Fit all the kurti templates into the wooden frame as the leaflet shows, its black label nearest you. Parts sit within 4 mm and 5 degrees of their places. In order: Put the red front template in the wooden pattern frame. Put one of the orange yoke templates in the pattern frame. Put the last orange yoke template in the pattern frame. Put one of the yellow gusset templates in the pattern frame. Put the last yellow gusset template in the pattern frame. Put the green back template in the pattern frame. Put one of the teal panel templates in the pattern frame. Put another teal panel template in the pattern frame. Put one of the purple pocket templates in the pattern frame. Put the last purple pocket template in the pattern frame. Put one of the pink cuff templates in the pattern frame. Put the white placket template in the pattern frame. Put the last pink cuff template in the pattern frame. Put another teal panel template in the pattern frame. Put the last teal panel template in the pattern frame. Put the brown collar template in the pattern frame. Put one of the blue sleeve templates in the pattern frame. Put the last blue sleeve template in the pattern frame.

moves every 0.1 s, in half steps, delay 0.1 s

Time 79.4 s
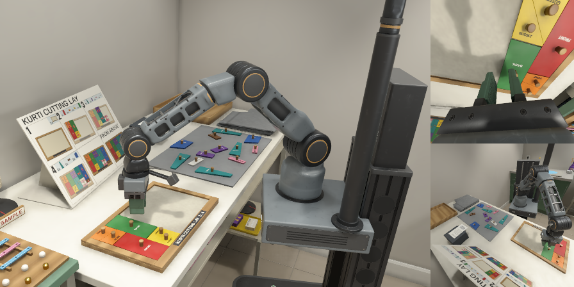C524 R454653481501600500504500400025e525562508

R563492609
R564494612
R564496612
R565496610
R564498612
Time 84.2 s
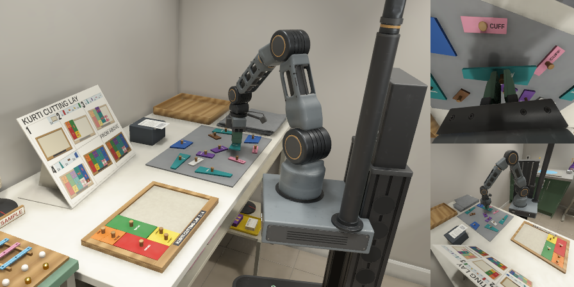C524 R526655608501600501509501400010e559548554

R460486411500472500500
R453488394500468500500
R451488385498464499500
R450490382498464499500
R450492382498464501500
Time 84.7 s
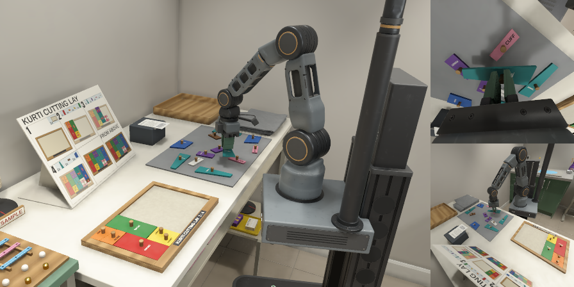C524 R514651580501600501538501408010e561544539

R451494380498464501500
R450494382498464499500
R448496382498464499500
R448498382498462501500
R448498382498462501500
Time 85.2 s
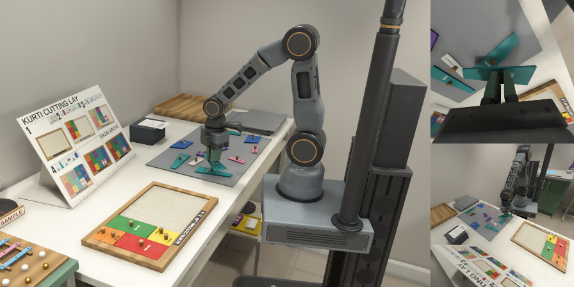C524 R501650548500600501567501426010e561543530

R448498382499464502500
R446500381500464500500
R446500381498464499500
R448500382498464499500
R448502382498464501500
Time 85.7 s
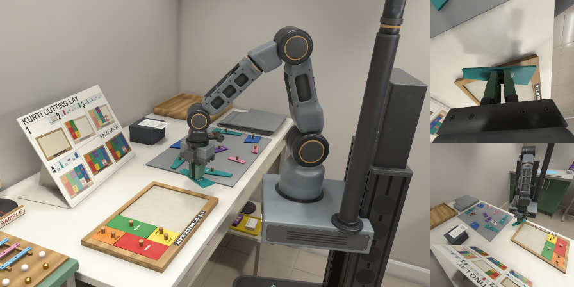C524 R487650516500600502588501453010e552545523

R446504381498464501500
R446506381498464499500
R446508381498462499500
R451510391498466499500
R460512411499474502500
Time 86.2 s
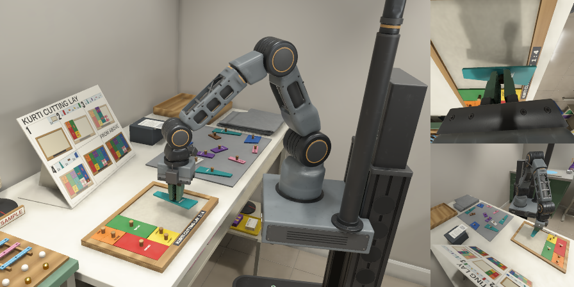C524 R473652482500600501599500486010e538552510

R471512437499480502500
R482512461498486499500
R489520480
R496534493499498502500
R500534500
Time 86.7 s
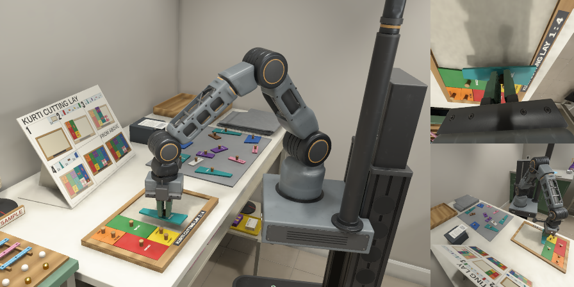C524 R470658474499600501600501495010e532558505

R499516502500500500500
hold
R500500500
hold
R501500498
R499500498
R499502498
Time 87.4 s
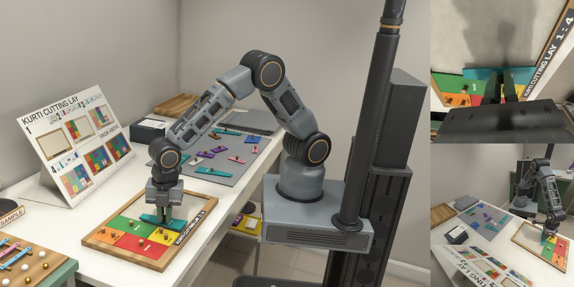C524 R470659474500600501600500495010e531559504

R501506498
R501508498
R501508498
R501506498
R502506499
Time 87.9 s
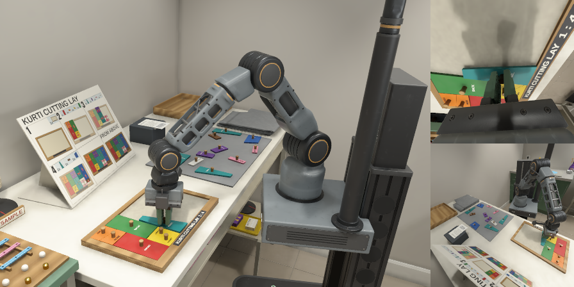C524 R470661473500600501600501495010e531559503

hold
R500502500
hold
hold
R500500500500500500515
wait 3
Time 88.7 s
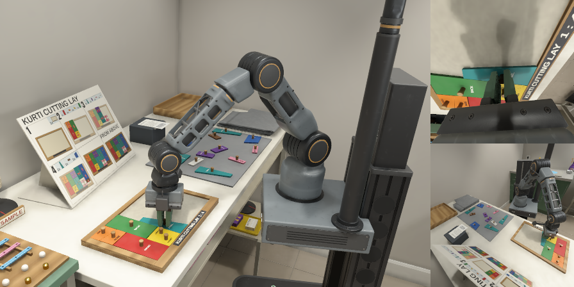C524 R470661473500600501600500495010e530560503

hold
hold
hold
hold
R500490500
R500470500
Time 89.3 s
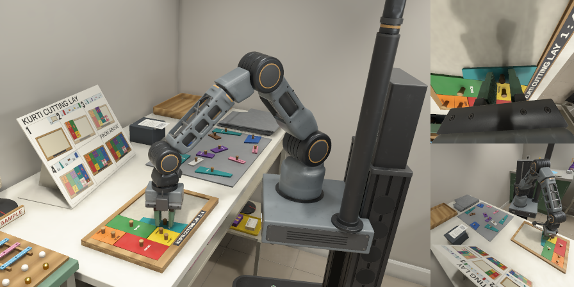C524 R470661473500600501600500495025e531559503

R502462507
R508468521
R516480543
R526484566500498500500
R535486590
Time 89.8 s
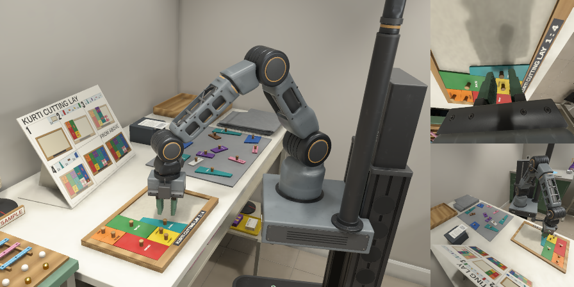C524 R473654480500600501600500495025e537553509

R543488607500498500500
R545492614500496500500
R546496616
R546500618501498498500
R548502619501496498500
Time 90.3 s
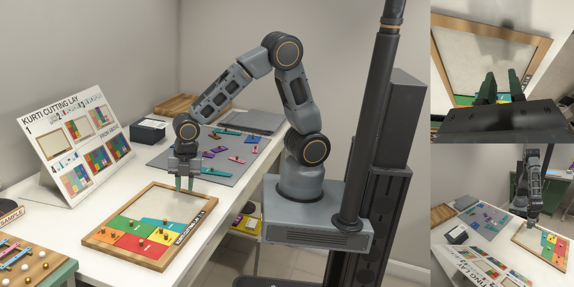C524 R484651510499600500600501498025e549546522

R546504616
R546506616502498501500
R546508618502496501500
R546512618
R541516606
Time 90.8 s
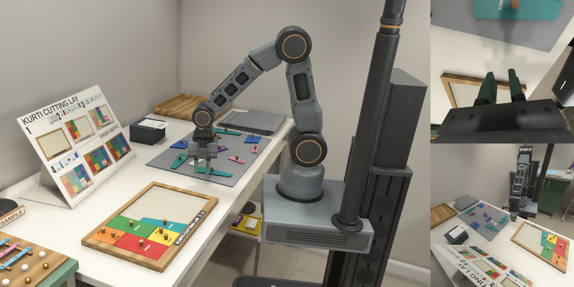C524 R497653545500600500600500501025e556544531

R534518588501498498500
R525518562
R514516538502498501500
R505512518
hold
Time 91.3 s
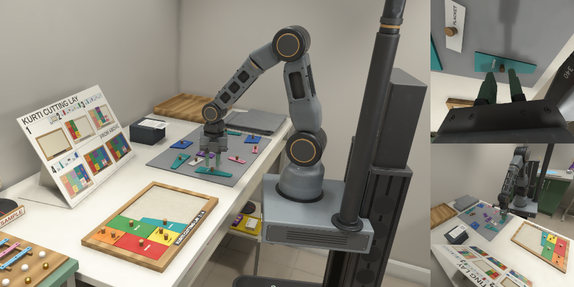C524 R503657560500600500600500503025e555544536

hold
hold
R500510500
R498518501501500498500
R498522501
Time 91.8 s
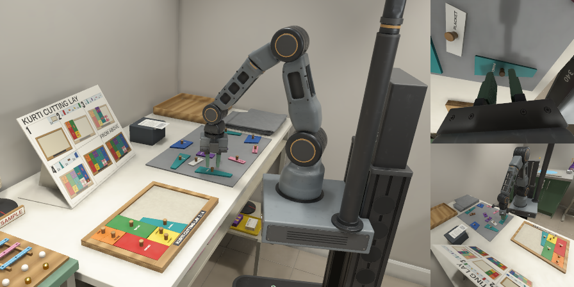C524 R503660560500600500600500503025e553545537

R500522500
R502514501
R500504500
hold
hold
R500500500500500500475
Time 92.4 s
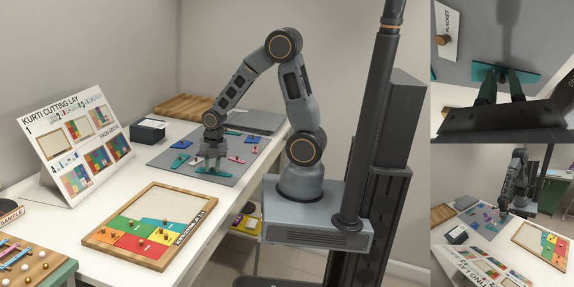C524 R503663560500600500600499503025e551546538

hold
hold
hold
hold
hold
R500496500
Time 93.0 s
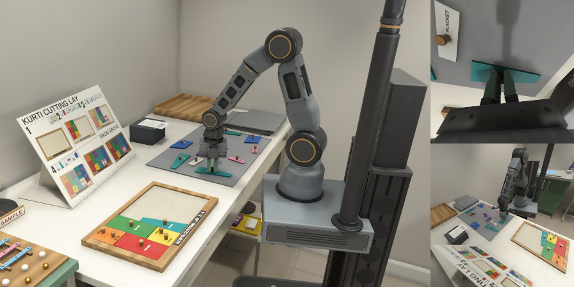C524 R503663560501600500600499503010e551546538

R500478500
R499458498
R495460488
R489472476
R478480454
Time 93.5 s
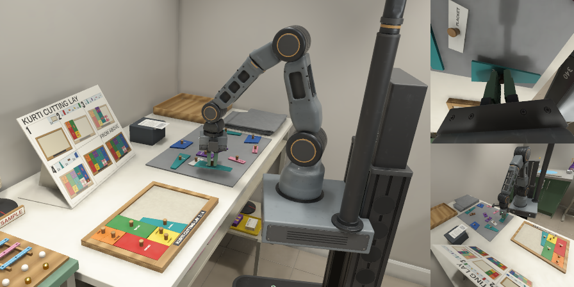C524 R501654556501600501600499503010e556544534

R468480432
R462484413
R454486403
R454488396498498499500
R452490396
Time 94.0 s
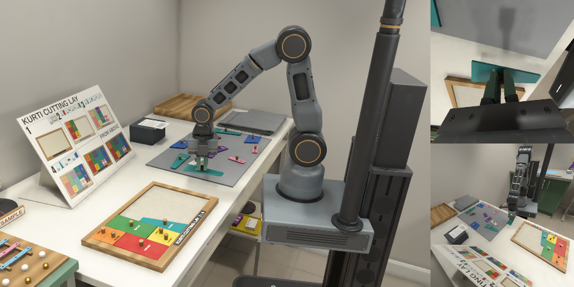C524 R491650534501600501600499503010e554544528

R452494396
R452498396
R453500394
R453500394
R450504395
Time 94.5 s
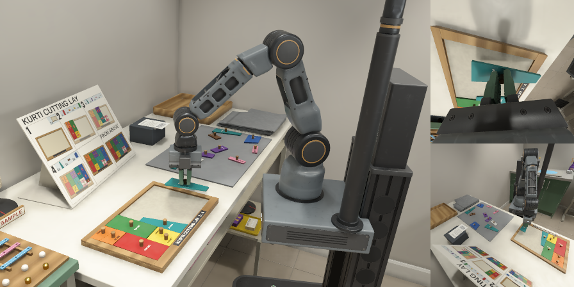C524 R479649505501600501600499503010e545548519

R452508398
R462512413
R470514432499498502500
R479516458
R488518478
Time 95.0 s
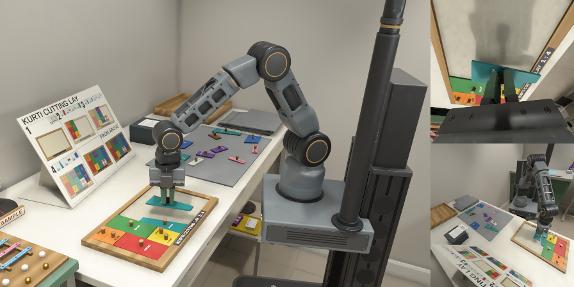C524 R470653484500600501600500504010e535555510

R495528490
R499536498
R500526500
hold
hold
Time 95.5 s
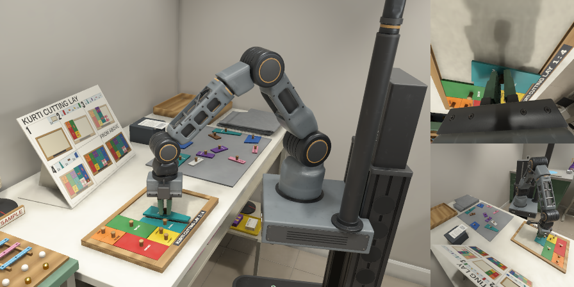C524 R469659483500600500600500504010e532557508

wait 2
R502500501
R502502501
R502506501
R500508500
R501508498
R501506498
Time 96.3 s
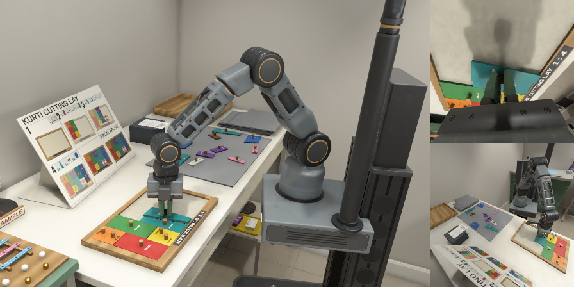C524 R470660483500600500600500504010e531557508

R501506498
R501506498
hold
hold
hold
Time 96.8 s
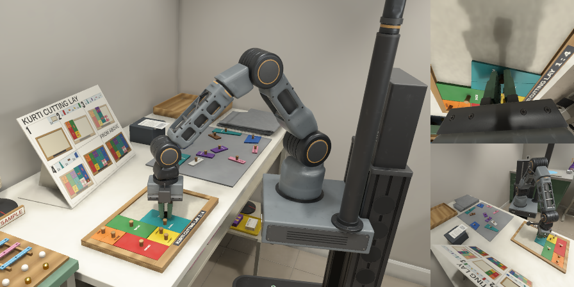C524 R470661483500600500600500504010e531558508

R500500500500500500515
hold
hold
hold
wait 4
R500488500
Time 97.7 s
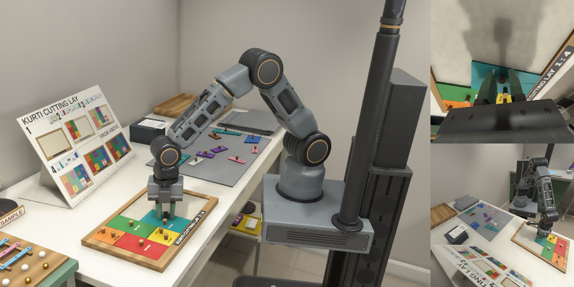C524 R470661482500600500600500504025e531558508

R500470500
R502462509
R506470523
R511482545
R517486568500498500500
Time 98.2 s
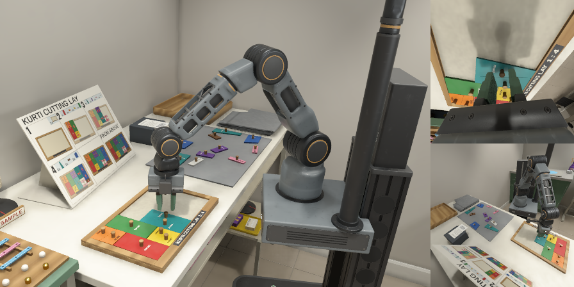C524 R470654486500600500600500504025e535554511

R523488590500496500500
R526490608500494500500
R530492616
R531494618501496498500
R529496619501494498500
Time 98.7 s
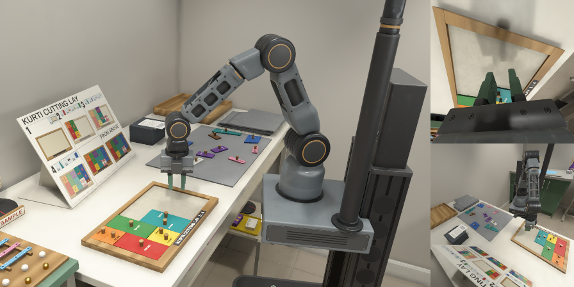C524 R477652513500600500600500508025e543548523

R529498619500494500500
R529500619502496501500
R529502619502496501500
R529504619502496501500
R529502619502494501500
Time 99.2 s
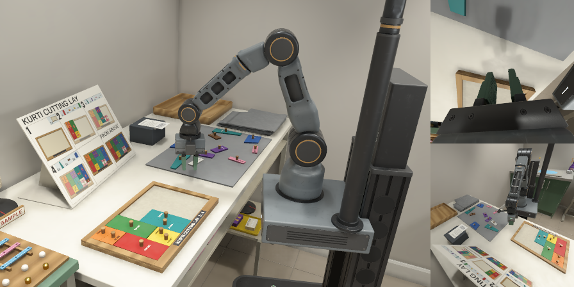C524 R485652549500600500599500513025e548546533

R529504619
R529508619501496498500
R529510619501494498500
R529512619502494501500
R525514610502496501500
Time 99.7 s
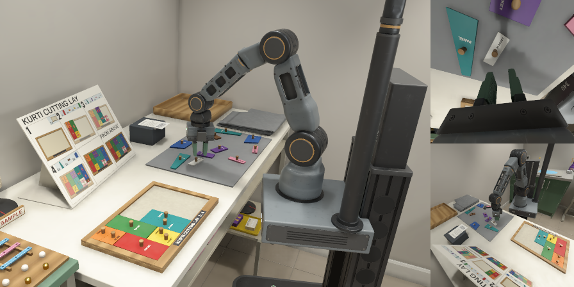C524 R492653578500600499599500517025e547549545

R521514590
R514516563502498501500
R509514538502498501500
R502512520
R500504508
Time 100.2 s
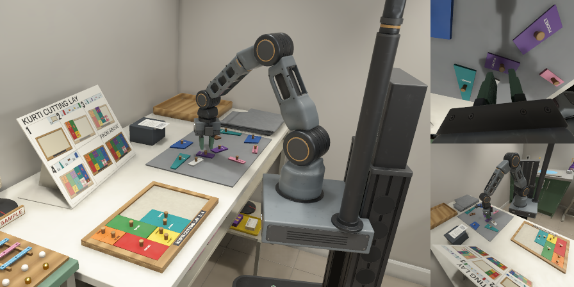C524 R497657596500600500598500519025e545552553

hold
R500500500
hold
hold
R498510499
R498520501
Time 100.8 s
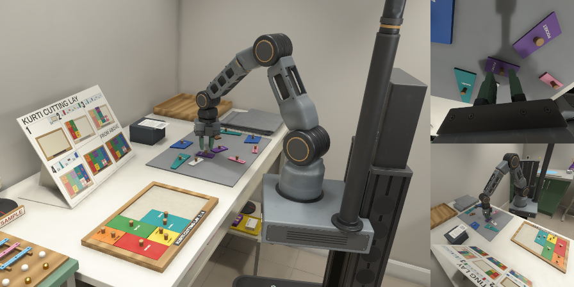C524 R497658596500600500598500519025e545553553

R498526501
R500522500
R500514500
hold
hold
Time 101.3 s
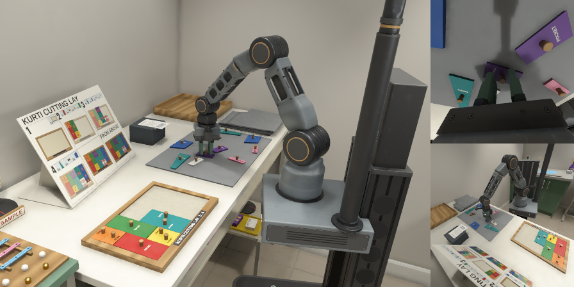C524 R496663597500600500598500519025e542555555

hold
R500500500500500500475
hold
hold
hold
hold
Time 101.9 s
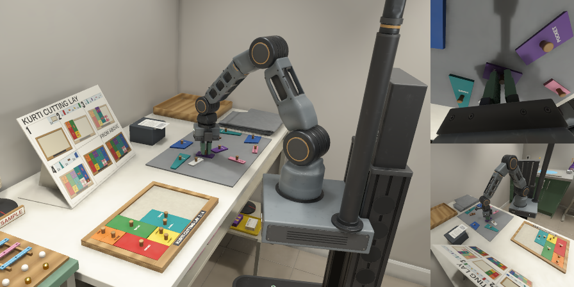C524 R496663597500600500598500519010e542555555

hold
R500486500
R500464500
R498458493500506500500
R493470483499516498500
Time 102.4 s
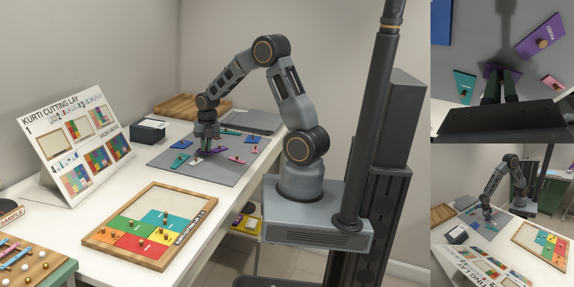C524 R496657596500600500598500517010e545552553

R483480466499530498500
R475484444500546500500
R466486427500560500500
R459486414500570500500
R457488408500576500500
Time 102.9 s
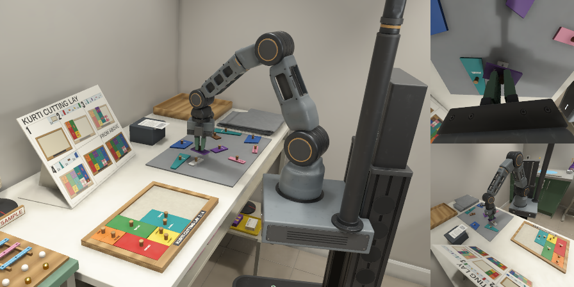C524 R488652577501600500594500465010e545550545

R456490403500578500500
R456492405498578499500
R456494405498578499500
R456494403500578500500
R454494403500578500500
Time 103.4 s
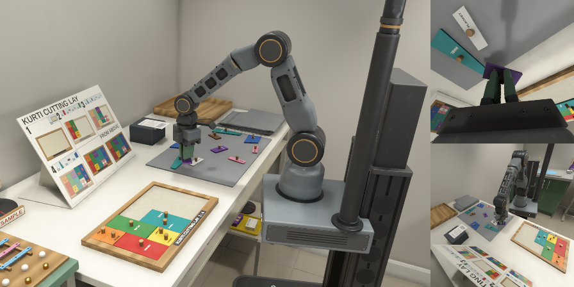C524 R476650551501600500546500411010e542549535

R454496404500578500500
R454498404500578500500
R454498404499580502500
R454498404499580502500
R456500405498578499500
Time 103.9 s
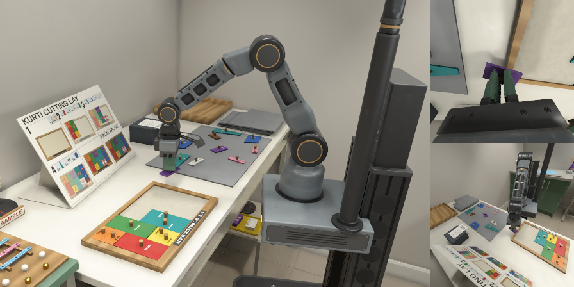C524 R465649527500600501481500402010e536552526

R454502404498578499500
R454502404500578500500
R456504405500578500500
R456506405499578502500
R454508404499578502500
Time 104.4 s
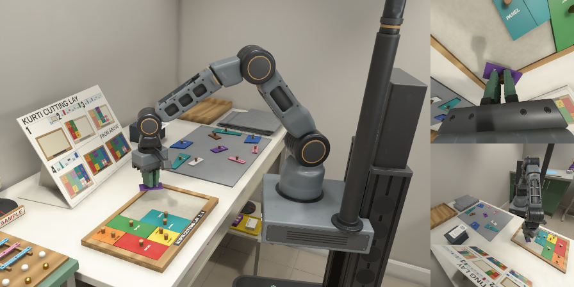C524 R453650501500600500421500439010e526559516

R458508412500572500500
R465510429500560500500
R477512451499544502500
R486512471499528502500
R491520487500514500500
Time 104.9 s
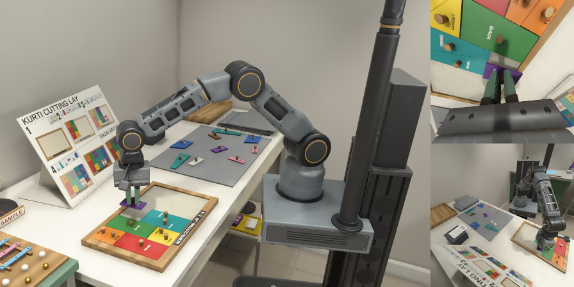C524 R445653483499600500401499485010e519568508

R497534497
R500534500
hold
hold
hold
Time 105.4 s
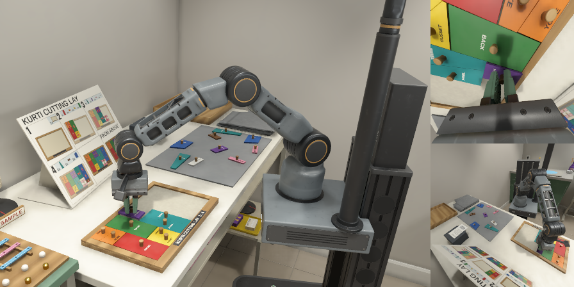C524 R445659483500600500401500486010e517571507

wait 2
R499502504500502500500
R498506506
R500508506
R501508502
R500506500
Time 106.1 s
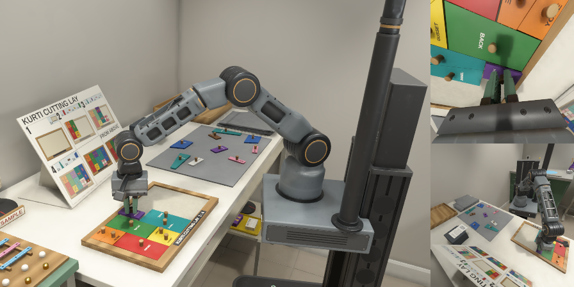C524 R445660484500600500401500487010e517571507

R498506499
R498506499
R500506500
R500504500
hold
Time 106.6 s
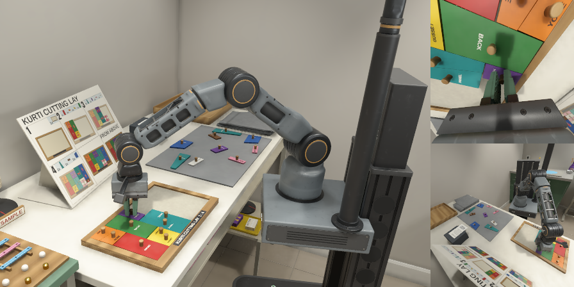C524 R445661484500600500401500487010e517572507

hold
R500500500498500499515
hold
R500500500500500500500
hold
hold
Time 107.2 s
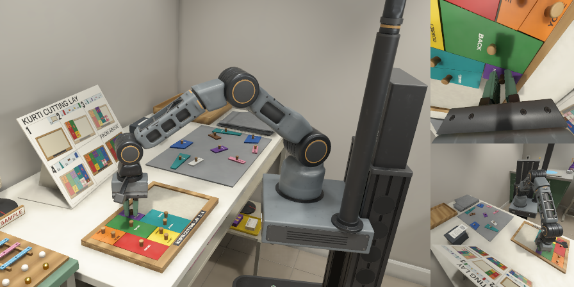C524 R445661484500600500401500487025e517572507

hold
R500490500
R500470500
R504462507
R511470520500498500500
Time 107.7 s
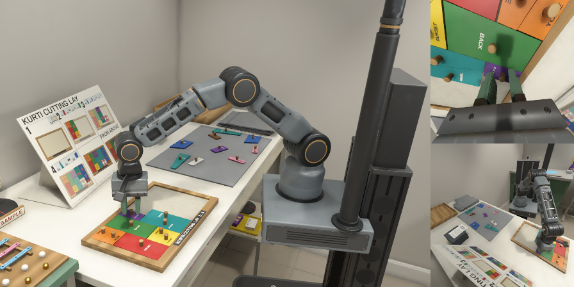C524 R445656484500600500401500487025e518569508

R521482540
R533486562500496500500
R544488582500496500500
R551490599500496500500
R555492607500494500500
